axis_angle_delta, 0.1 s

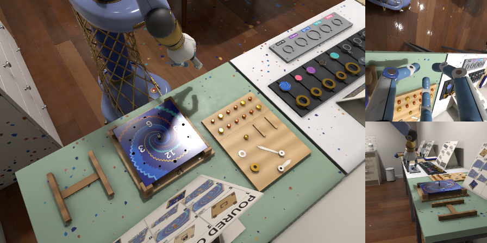R 524 82 120, -10 48 -87, 37 83 42, 30, tips 0 -23 147, 20 11 147, -20 11 147. Base. Camera 993 -274 715, -41 29 -86, 55 83 1

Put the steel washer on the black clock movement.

position: 1.9 -2.3 -0.1; rotation: -0.40 -0.34 0.85 26.5; gripper: 3.0; thumb: 0.0 0.0 0.0; index: 0.1 0.1 0.0; middle: 0.0 0.1 0.0
base: 0.0 0.0 0.0
